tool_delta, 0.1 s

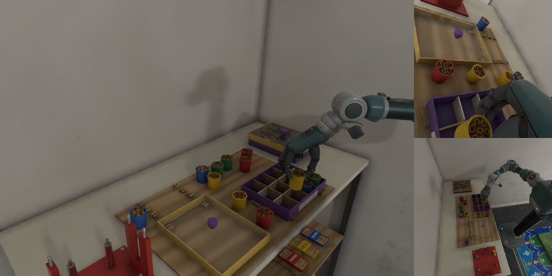R 265 444 714, -1 100 1, -100 -1 1, 36, tips 15 20 124, 24 70 125, 6 71 125, -9 41 58, -21 41 53. Base. Camera 1412, 1 43 90, 100 -2 0

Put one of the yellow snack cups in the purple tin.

R500493518500500500485t500508499i499496499m500497499r499501500l500500500 B500500500
